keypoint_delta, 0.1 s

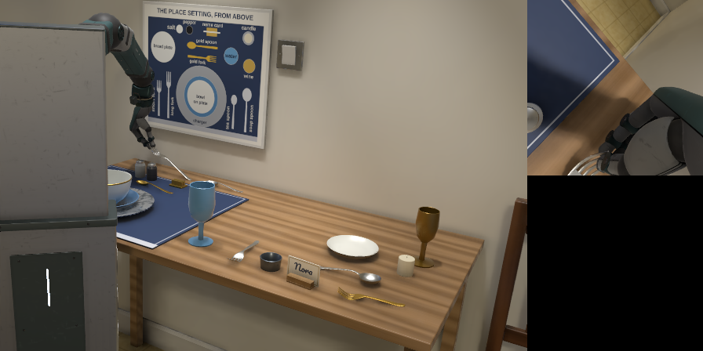R -355 489 1892, 54 83 -15, -69 54 48, 0, tips 15 40 124, 21 51 125, 4 52 125. Base. Camera 583, 2 29 96, 100 -6 0

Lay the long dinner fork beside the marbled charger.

R493465500497500486492505493t502518492i499489495m500495497 B500500500
